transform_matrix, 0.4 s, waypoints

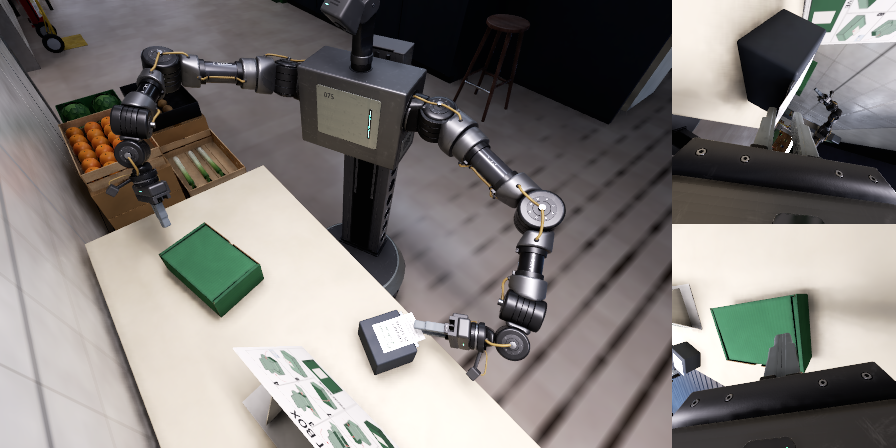R 645 -320 165, 25 37 -90, -7 -91 -40, 0. L 554 433 85, 17 -95 -28, 25 -23 94, 22. Base. Camera 995 425 921, -58 -31 -75, -48 88 1
right matrix: 0.966 -0.074 0.247 0.645 -0.164 -0.914 0.370 -0.320 0.198 -0.398 -0.895 0.165; gripper: 0.000
left matrix: 0.953 0.250 0.170 0.554 0.229 -0.229 -0.946 0.433 -0.198 0.941 -0.276 0.085; gripper: 0.022
base: 0.000 0.000 0.000

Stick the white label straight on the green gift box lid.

right matrix: 0.966 -0.074 0.246 0.645 -0.165 -0.914 0.372 -0.320 0.197 -0.400 -0.895 0.165; gripper: 0.004
left matrix: 0.953 0.250 0.171 0.554 0.230 -0.230 -0.946 0.433 -0.198 0.941 -0.276 0.085; gripper: 0.000
